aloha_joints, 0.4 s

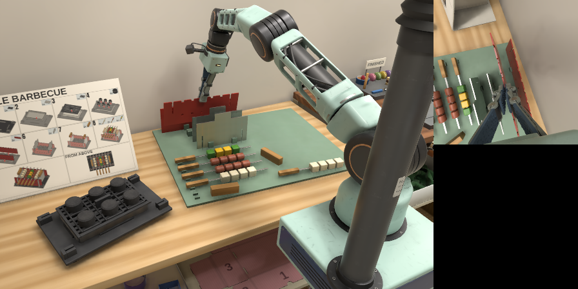R joints -9 64 -26 43 36 66 81, 772 37 1008, 22 15 -96, 97 -9 20, 3. Torso joints 420. Base. Camera -366 534 1575, 76 -37 -53, -43 -90 1
[-0.154, 1.111, -0.459, 0.752, 0.622, 1.158, 1.418, 0.02, 0.420, 0.000, 0.000, 0.000]

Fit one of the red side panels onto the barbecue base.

[-0.209, 0.991, -0.517, 0.736, 0.617, 1.301, 1.452, 0.00, 0.420, 0.000, 0.000, 0.000]
